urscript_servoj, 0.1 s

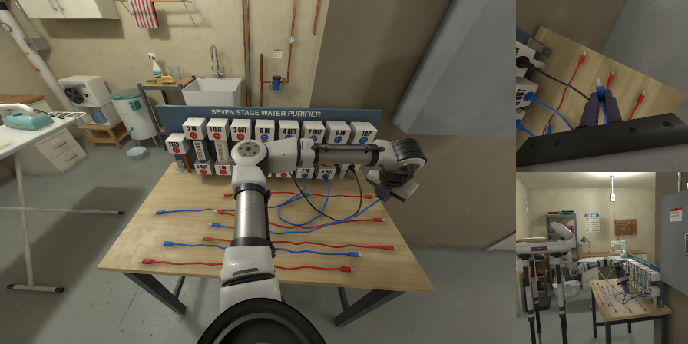R joints -12 99 84 105 -83 -75 -45, 660 -397 153, 26 -33 -91, -78 -62 0, 13. Torso joints 568. Base. Camera 254 4 589, 76 3 -65, 5 -100 0
servoj([-0.2040, 1.7316, 1.4697, 1.8384, -1.4533, -1.3068, -0.7790])
rq_move(224)
set_torso([0.568])
set_base([0.000, 0.000, 0.0000])

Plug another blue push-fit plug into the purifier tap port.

servoj([-0.1837, 1.7844, 1.4394, 1.7897, -1.4655, -1.3804, -0.9233])
rq_move(255)
set_base([0.000, 0.000, 0.0003])
